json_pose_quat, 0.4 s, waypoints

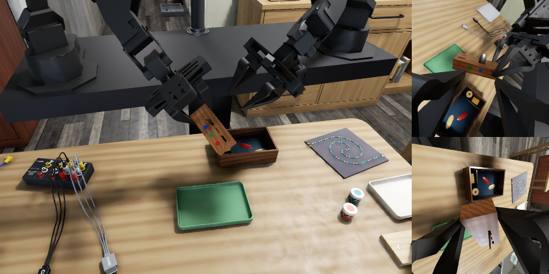R 380 -127 162, 7 56 -83, -14 83 54, 43. L 407 -54 210, 6 -72 -69, -92 -31 24, 45. Camera 840 -241 507, -73 20 -65, 25 97 1
{"right": {"position": [0.380, -0.127, 0.162], "rotation": [0.053, -0.058, 0.955, 0.288], "gripper": 0.043}, "left": {"position": [0.407, -0.054, 0.210], "rotation": [0.313, 0.772, -0.498, 0.242], "gripper": 0.045}}

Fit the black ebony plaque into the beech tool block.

{"right": {"position": [0.404, -0.130, 0.149], "rotation": [0.082, -0.185, 0.943, 0.264], "gripper": 0.033}, "left": {"position": [0.394, 0.027, 0.227], "rotation": [0.225, 0.811, -0.486, 0.236]}}
